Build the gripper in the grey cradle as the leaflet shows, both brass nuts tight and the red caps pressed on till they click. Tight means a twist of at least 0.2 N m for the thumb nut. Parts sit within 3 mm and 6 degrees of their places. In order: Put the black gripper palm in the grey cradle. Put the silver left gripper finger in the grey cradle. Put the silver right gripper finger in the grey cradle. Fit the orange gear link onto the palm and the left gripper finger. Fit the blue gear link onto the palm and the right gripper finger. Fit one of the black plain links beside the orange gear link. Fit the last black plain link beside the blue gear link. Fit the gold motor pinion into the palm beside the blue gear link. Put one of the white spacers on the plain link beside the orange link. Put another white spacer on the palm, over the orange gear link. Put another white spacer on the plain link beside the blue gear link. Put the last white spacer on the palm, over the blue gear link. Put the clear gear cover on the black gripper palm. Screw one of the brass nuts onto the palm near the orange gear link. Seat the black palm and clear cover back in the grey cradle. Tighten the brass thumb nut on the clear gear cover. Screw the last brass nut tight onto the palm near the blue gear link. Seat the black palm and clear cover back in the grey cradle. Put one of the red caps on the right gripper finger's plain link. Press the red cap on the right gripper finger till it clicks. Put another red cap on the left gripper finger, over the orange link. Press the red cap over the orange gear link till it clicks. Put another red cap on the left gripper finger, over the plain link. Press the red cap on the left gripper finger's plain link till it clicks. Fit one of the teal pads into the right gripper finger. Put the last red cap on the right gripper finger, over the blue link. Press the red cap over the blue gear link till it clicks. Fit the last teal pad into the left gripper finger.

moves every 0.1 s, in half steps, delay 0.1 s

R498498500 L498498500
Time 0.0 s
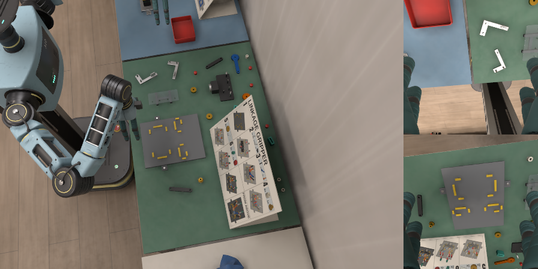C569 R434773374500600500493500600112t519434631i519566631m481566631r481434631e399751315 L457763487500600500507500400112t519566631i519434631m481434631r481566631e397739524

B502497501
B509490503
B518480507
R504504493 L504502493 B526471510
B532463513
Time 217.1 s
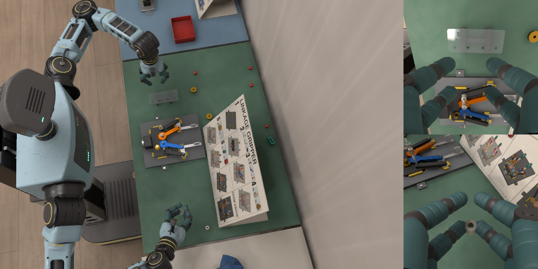C569 R476808302526551582595500470006t519489631i519511631m481511631r481489631e391777228 L448798430500600500598500518031t519523632i519476631m481476631r481524631e388759474

R439518661502474500500e605488501
R441520656502474500500m500478489e592546531
R444520658502474500500e576602566
R447518655500476500500e567624589
R455516645500478500500
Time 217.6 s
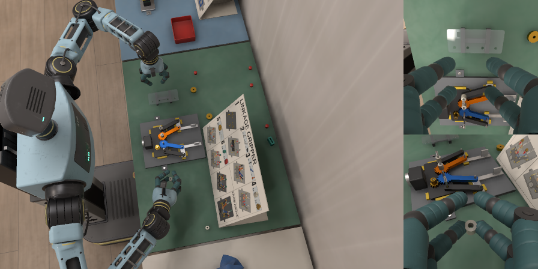C569 R464813336511549586599500487006t519489631i519511631m481511631r481489631e408780230 L448798430500600500598500518031t519523632i519476631m481476631r481524631e388759474

R466516622r500523489
R475518599
R482518577
R485518563
R489516548500498498500r500523488
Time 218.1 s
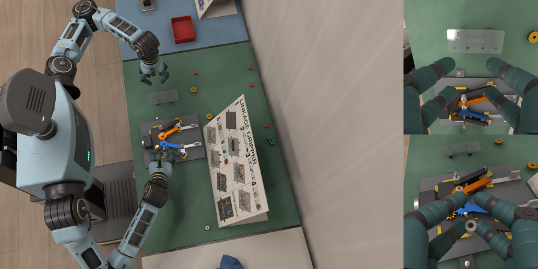C569 R457816360503549587600501496006t519489631i519511631m481511631r481489631e417799247 L448798430500600500598500518031t519523632i519476631m481476631r481524631e388759474

R491516537m500477488
R493512522
R495508512r500524488
hold
hold
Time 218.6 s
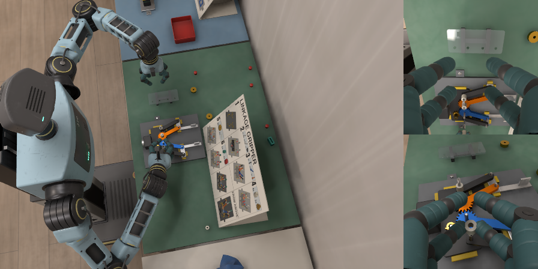C569 R456819368503549587600500497006t519489631i519511631m481511631r481489631e418803253 L448798430500600500598500518031t519523632i519476631m481476631r481524631e388759474

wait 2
Rr500524487
R500500498m500476488
R499500496
hold
R499500496r500525487
hold
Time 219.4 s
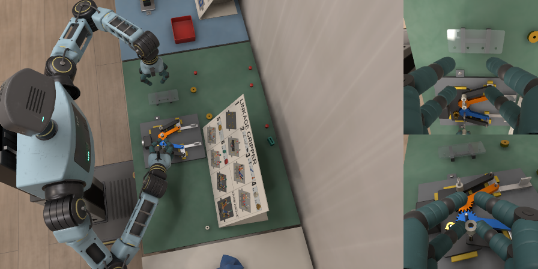C569 R456820368503549587600500497006t519489631i519511631m481511631r481489631e418803253 L448798430500600500598500518031t519523632i519476631m481476631r481524631e388759474

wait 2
R498502499m500475487
R498506499500500502500r500525486
R498508499
R500510500
R500508500
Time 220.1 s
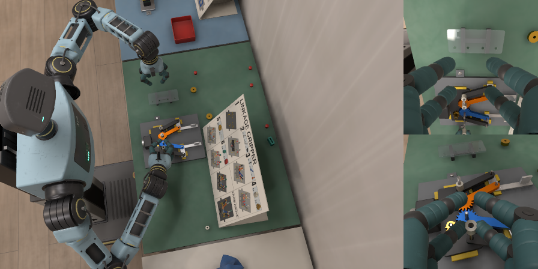C569 R456821368502549587600501497006t519489631i519511631m481511631r481489631e418803253 L448798430500600500598500518031t519523632i519476631m481476631r481524631e388759474

R500508498
R498506499
hold
Rm500474486
hold
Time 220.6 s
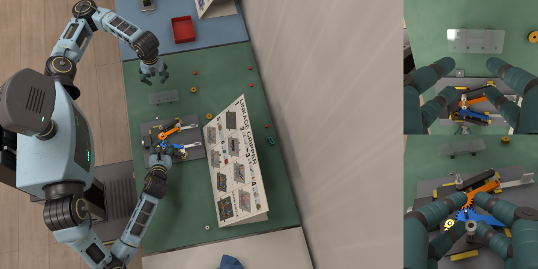C569 R456822368502549587600501497006t519489631i519511631m481511631r481489631e417804253 L448798430500600500598500518031t519523632i519476631m481476631r481524631e388759474

Rr500526486
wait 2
R498502499500500498500
R498506499
R498510499
R498512499r500526485
R500510498m500473485
R500508498
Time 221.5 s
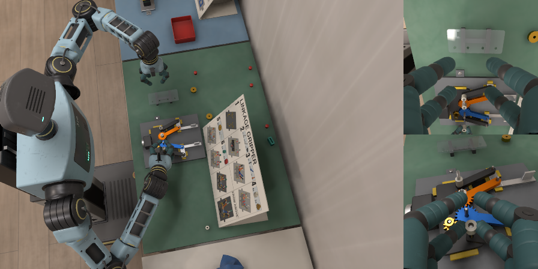C569 R455824368502549587600500497006t519489631i519511631m481511631r481489631e417804253 L448798430500600500598500518031t519523632i519476631m481476631r481524631e388759474

R500508498
R498508499
hold
hold
Rr500527485
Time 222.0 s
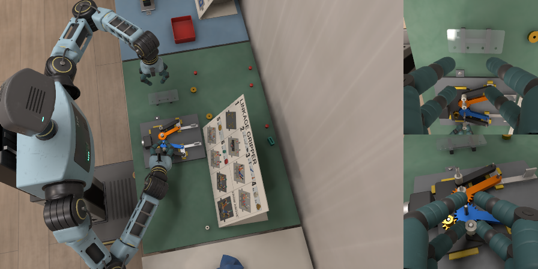C569 R455825368503549587600500497006t519489631i519511631m481511631r481489631e417804253 L448798430500600500598500518031t519523632i519476631m481476631r481524631e388759474

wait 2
R500502498502500500500
R500508498
R500514498m500472484
R498520499r500527484
R498518499
R498514499
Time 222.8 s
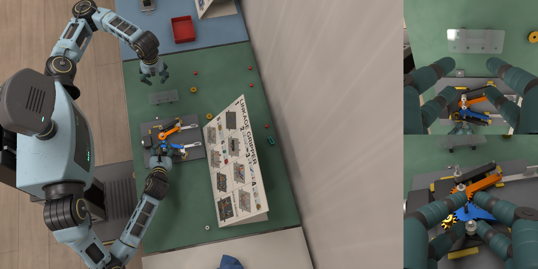C569 R456827368503549587600500497006t519489631i519511631m481511631r481489631e416804253 L448798430500600500598500518031t519523632i519476631m481476631r481524631e388759474

R498508499500500498500
hold
hold
hold
Rt500494500i500506500m500478486r500521486
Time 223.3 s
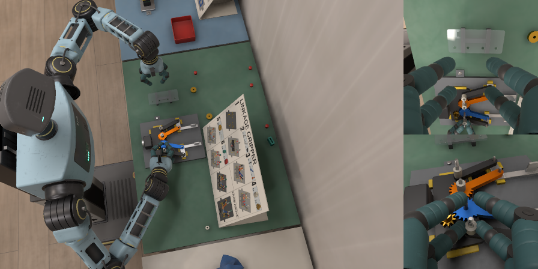C569 R456829368503549587600499497006t519489631i519511631m481511631r481489631e416804253 L448798430500600500598500518031t519523632i519476631m481476631r481524631e388759474

Rt500493500i500507500m500480486r500519487
Rm500481486r500518487
Rm500482488r500517489
Rm500484490r500516490
Rm500485491r500515491
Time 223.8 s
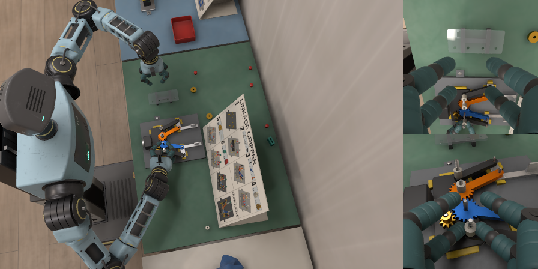C569 R456829368503549587600499497019t519482631i519518631m481511628r481488629e416804253 L448798430500600500598500518031t519523632i519476631m481476631r481524631e388759474

Rm500486492r500515492
Rm500487493r500514493
Rm500488494r500513494
Rm500489495r500512495
Rm500490496r500511496
R499496496m500491497r500510497
R499488496m500492498r500509497
R501476496m500493498r500508497
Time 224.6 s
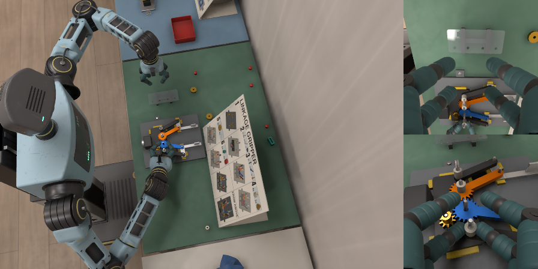C569 R455829368503549587600499497019t519482631i519518631m481512628r481488629e416804253 L448798430500600500598500518031t519523632i519476631m481476631r481524631e388759474

R506470484498504500500m500494499r500507498
R517472469494506501500m500495499r500506498
R534480438488512501500m500497499r500505498
R552486411484516500500m500502501r500504499e500458451
R568494382478520501500m500508502r500498501
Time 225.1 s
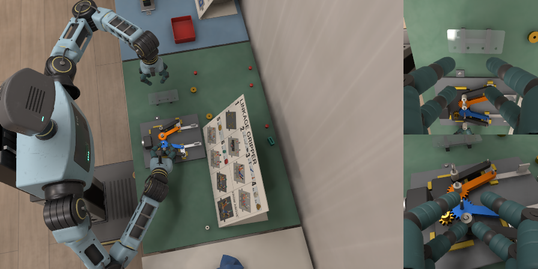C569 R458825364505551586600500494019t519482631i519518631m481508628r481490629e417802250 L448798430500600500598500518031t519523632i519476631m481476631r481524631e388759474

R578496364476522504500m500509502r500492502
R585496352476522504500r500492503
R590496346476524504500m500504501r500493502
R592496344474524504500
R593496343475524506500
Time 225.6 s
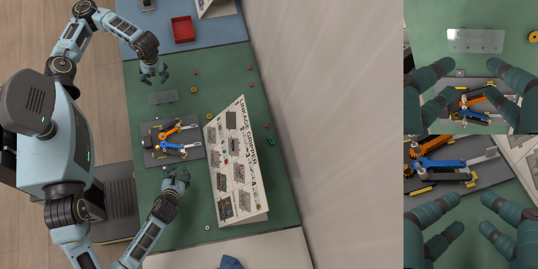C569 R473824338516564576598500480019t519482631i519518631m481517631r481484631e416788237 L448798430500600500598500518031t519523632i519476631m481476631r481524631e388759474

R593496343475524506500
R592496346475524508500
R585496358477524508500
R574496373477522508500
R556498402481518507500
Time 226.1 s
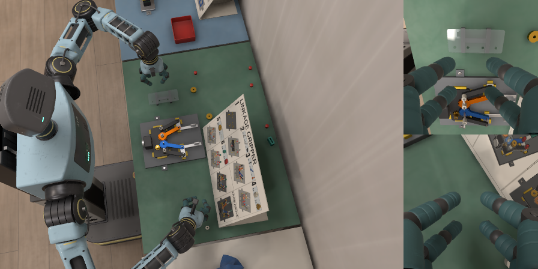C569 R490824310522575562594500466019t519482631i519518631m481518631r481482631e417774230 L448798430500600500598500518031t519523632i519476631m481476631r481524631e388759474

R539500431487514505500
R521500460
R510500481
hold
hold
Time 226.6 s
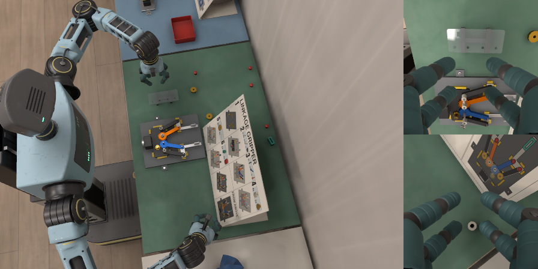C569 R500824294525581552590500457019t519482631i519518631m481518631r481482631e418772230 L448798430500600500598500518031t519523632i519476631m481476631r481524631e388759474

R498500499498500500500
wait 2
R498498500
hold
R498500500
R498508500
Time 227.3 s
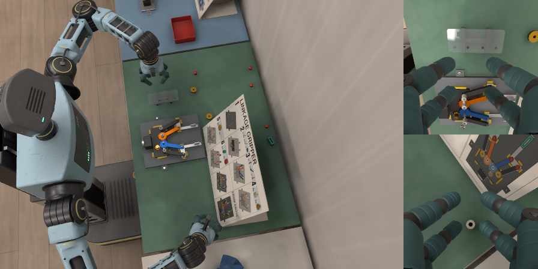C569 R500825293525582552590500457019t519482631i519518631m481518631r481482631e419772230 L448798430500600500598500518031t519523632i519476631m481476631r481524631e388759474

R498518500
R498532500
R498542500
R498544500
R498540500
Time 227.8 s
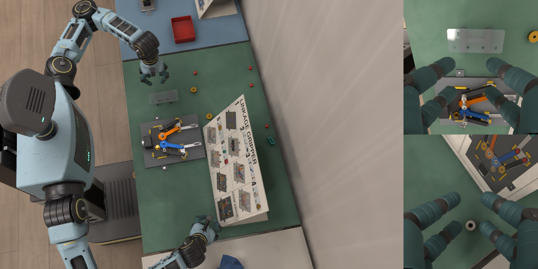C569 R500830293525582552590500457019t519482631i519518631m481518631r481482631e419774231 L448798430500600500598500518031t519523632i519476631m481476631r481524631e388759474

R496534501
R496528501
R498520500
R498512500
hold
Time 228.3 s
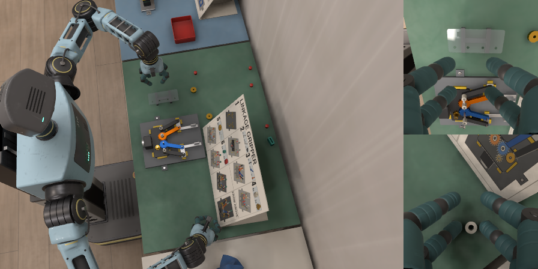C569 R500836293525582552590500457019t519482631i519518631m481518631r481482631e418778232 L448798430500600500598500518031t519523632i519476631m481476631r481524631e388759474

hold
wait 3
Rt500504500i500494500m500495500r500505500
R500500498
Rt500504500r500505500
Rt500504500i500496500m500496500r500505500
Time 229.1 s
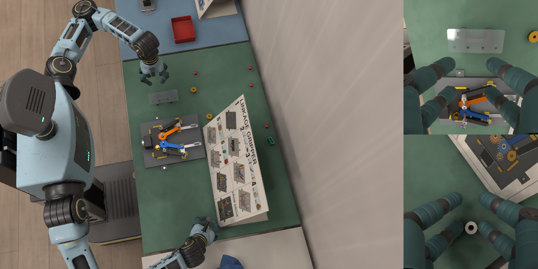C569 R500837293525582552590500457013t519485631i519514631m481515631r481485631e418778232 L448798430500600500598500518031t519523632i519476631m481476631r481524631e388759474

Rt500501500i500498499m500498499r500502499
Rt500499500r500502499
Ri500499499
hold
hold
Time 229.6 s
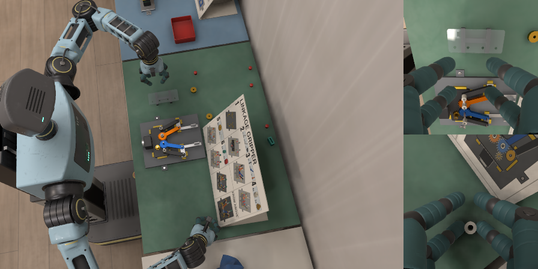C569 R500837293525582552590500457008t519486631i519511630m481513631r481486631e419778232 L448798430500600500598500518031t519523632i519476631m481476631r481524631e388759474

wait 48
R498488500
R495470503
R487440522e498480490
R474416545e499474488
R454412581e505482495
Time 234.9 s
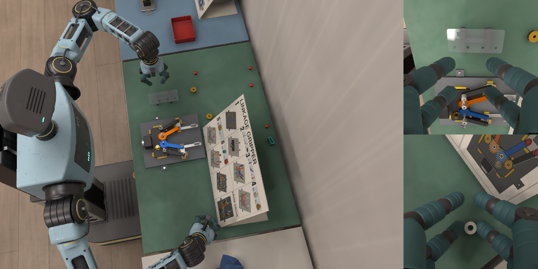C569 R499831295525582551590500457008t519486631i519510630m481513631r481486631e418776231 L448798430500600500598500518031t519523632i519476631m481476631r481524631e388759474

R437422612
R423448640
R414470655
R410486664502500500500
R409492666
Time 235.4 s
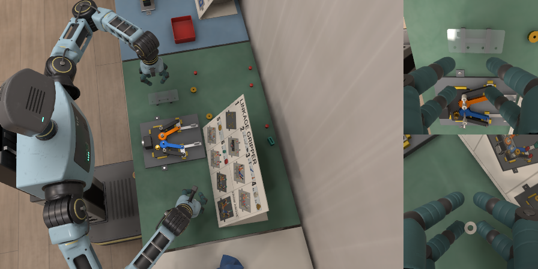C569 R486820319525583551590500457008t519486631i519510630m481513631r481486631e421778233 L448798430500600500598500518031t519523632i519476631m481476631r481524631e388759474

R409494668
R407494669e546600621
R407494669e542594638
R409496666
R414498655
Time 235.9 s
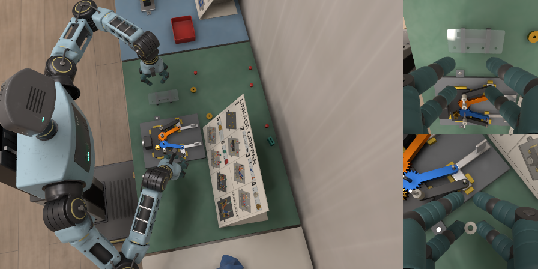C569 R471820349525582551590500456008t519486631i519510630m481513631r481486631e430797253 L448798430500600500598500518031t519523632i519476631m481476631r481524631e388759474

R423504638
R438514608
R454524575
R473520542
hold
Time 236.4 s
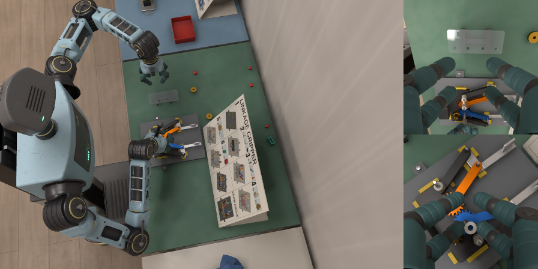C569 R456822376525582551590499456008t519486631i519510630m481513631r481486631e434806277 L448798430500600500598500518031t519523632i519476631m481476631r481524631e388759474

R495506503
hold
hold
hold
hold
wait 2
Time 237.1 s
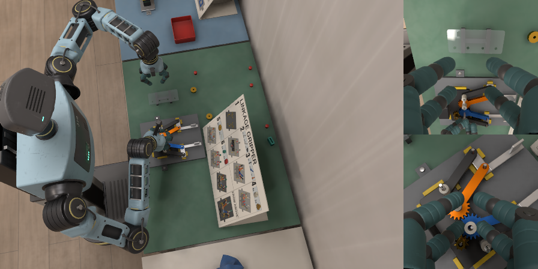C569 R455823378525582551590500456008t519486631i519510630m481513631r481486631e434807279 L448798430500600500598500518031t519523632i519476631m481476631r481524631e388759474

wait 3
R499502496
R501506496500500502500e494504499
R501508496
R501508498
R500508498
R500508498
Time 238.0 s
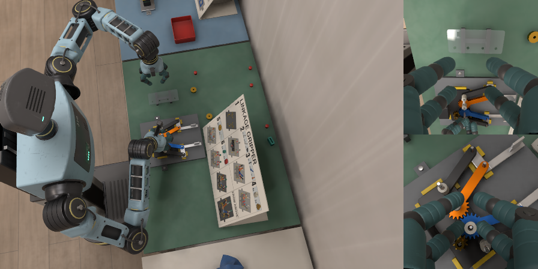C569 R456824377524582552590501457008t519486631i519510630m481513631r481486631e433807278 L448798430500600500598500518031t519523632i519476631m481476631r481524631e388759474

hold
R499504496
hold
hold
R498500499
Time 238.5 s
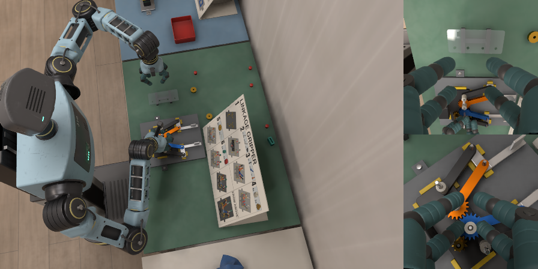C569 R456826377524582552590501457008t519486631i519510630m481513631r481486631e432807278 L448798430500600500598500518031t519523632i519476631m481476631r481524631e388759474

hold
hold
hold
hold
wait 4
R500504498
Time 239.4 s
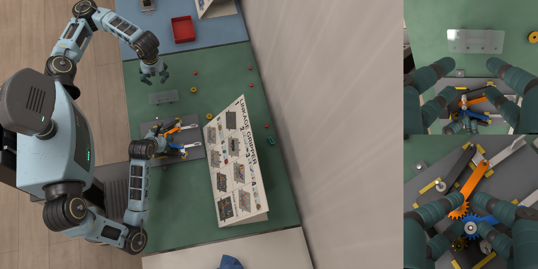C569 R456826377524582552590501456008t519486631i519510630m481513631r481486631e432807278 L448798430500600500598500518031t519523632i519476631m481476631r481524631e388759474

R497508497
R497516497
R497520497
R500518498
R500514498
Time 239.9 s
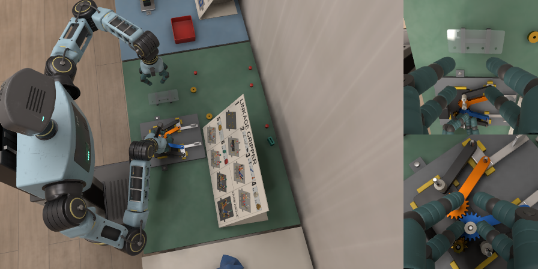C569 R455828377524582552590501456008t519486631i519510630m481513631r481486631e432808277 L448798430500600500598500518031t519523632i519476631m481476631r481524631e388759474

R500510498
hold
R498504499
hold
hold
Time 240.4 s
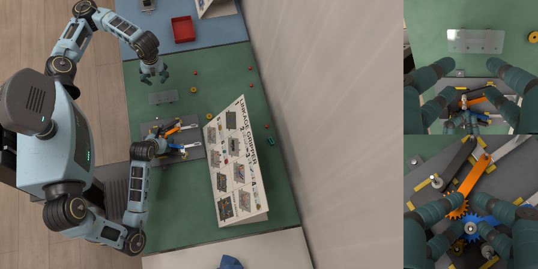C569 R456830377524582552590501457008t519486631i519510630m481513631r481486631e431808277 L448798430500600500598500518031t519523632i519476631m481476631r481524631e388759474

hold
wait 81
Lt500508501i500492501m500492501r500508501
Lt500530501i500470501m500470501r500530501
Lt500550494i500451495m500449494r500549495
Lt500554486i500440483m500441483r500559483
